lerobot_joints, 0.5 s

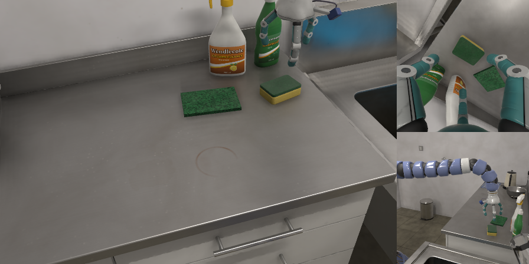R joints 63 32 -15 1 1 -31 -93, 767 -766 1041, 10 -9 -99, 50 87 -3, 100, tips 0 -58 146, 50 29 147, -50 29 147. Torso joints 611. Camera 503 91 1513, 41 -65 -64, -87 -50 -6
{"j1.pos": 62.9, "j2.pos": 31.6, "j3.pos": -14.9, "j4.pos": 1.5, "j5.pos": 1.2, "j6.pos": -30.8, "j7.pos": -93.1, "grip.pos": 71, "thumb_x.pos": 0.0, "thumb_y.pos": -58.0, "thumb_z.pos": 146.5, "index_x.pos": 50.2, "index_y.pos": 29.4, "index_z.pos": 147.0, "middle_x.pos": -50.4, "middle_y.pos": 29.2, "middle_z.pos": 146.8, "t1.pos": 611.3}

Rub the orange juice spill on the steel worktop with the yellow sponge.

{"done": true}
